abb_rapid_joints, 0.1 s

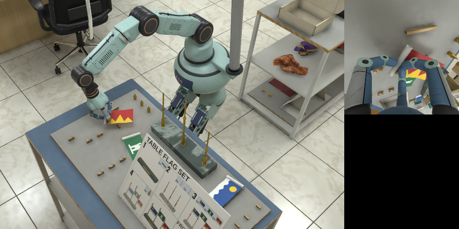R joints -1 46 63 13 75 -146, 565 61 897, -22 21 -95, -76 58 31, 6, tips 0 -18 133, 6 5 132, -6 5 132. Torso joints 245. Base. Camera 1090 1090 2137, -45 -51 -73, -76 65 2
MoveAbsJ [-0.7,46.5,62.7,12.8,75.0,-146.4], vmax, fine, tool0;
g_MoveTo 6.4;
Set_thumb [0.0,-18.2,133.5];
Set_index [5.8,5.0,131.9];
Set_middle [-5.9,5.0,132.4];
Set_torso [244.6];
Set_base [0.0,0.0,0.0];

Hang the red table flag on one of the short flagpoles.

MoveAbsJ [-0.5,40.6,69.1,15.6,69.9,-135.1], vmax, fine, tool0;
g_MoveTo 0.0;
Set_thumb [0.0,-10.2,129.0];
Set_index [-1.5,-0.7,125.7];
Set_middle [1.6,-1.1,125.9];
